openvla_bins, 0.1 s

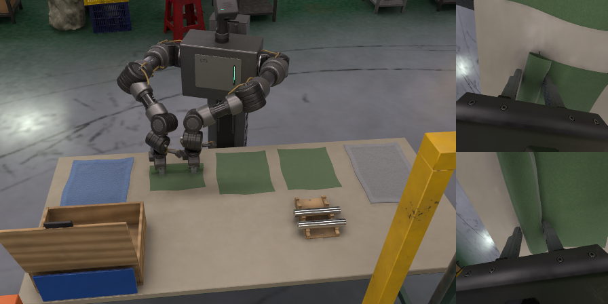R -283 67 1874, -5 53 84, 10 84 -53, 40. L -148 61 1887, -5 53 85, 10 85 -52, 40. Base. Camera 1259, 1 -78 -63

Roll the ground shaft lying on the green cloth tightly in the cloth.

128 127 126 128 128 128 20 128 127 126 127 128 128 23 128 128 128
